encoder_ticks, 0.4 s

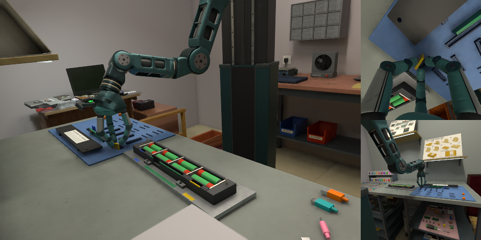R joints 23 17 85 20 -67 148, 515 -145 884, 0 0 -100, -99 -13 0, 18, tips 0 -17 152, 16 9 152, -15 9 152. Torso joints 778. Base. Camera 943 507 1161, -72 -63 -29, -64 77 -8
2308,2241,3013,2279,1283,3730,18,0,-17,152,16,9,152,-15,9,152,778,0,0,2048

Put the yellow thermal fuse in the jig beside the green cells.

2308,2240,3005,2280,1293,3726,5,0,-9,152,10,6,152,-9,5,153,778,0,0,2048
